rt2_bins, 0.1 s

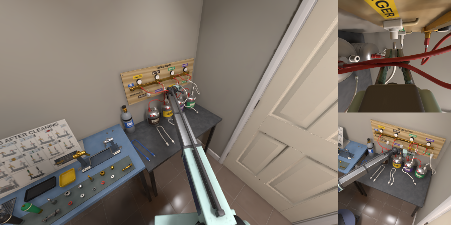R 1182 -31 317, 80 -57 -19, 11 -17 98, 15. Head -4 38. Camera 41 164 865, 78 -5 -62, -6 -100 0

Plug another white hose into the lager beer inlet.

0 130 129 128 128 128 128 255 128 128
